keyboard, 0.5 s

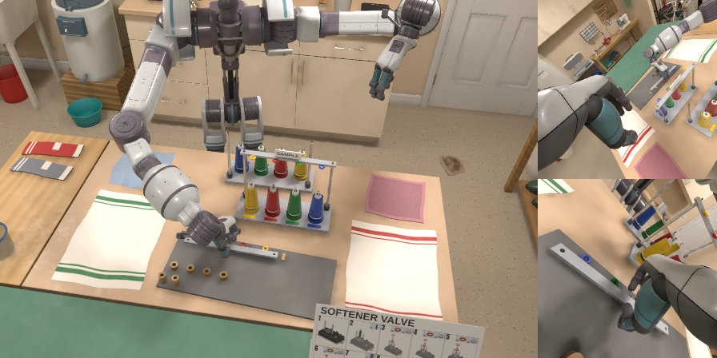R -113 1342 1058, 26 96 -5, 24 -1 97, 18, tips 24 31 133, 25 84 135, 9 54 93. L 369 867 1316, 0 100 0, 54 0 84, 46, tips 21 -25 153, 34 -91 155, 9 -91 154. Base. Camera 1372, 1 69 72, 100 -1 0

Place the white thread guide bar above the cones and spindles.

R> f14 w1 x1
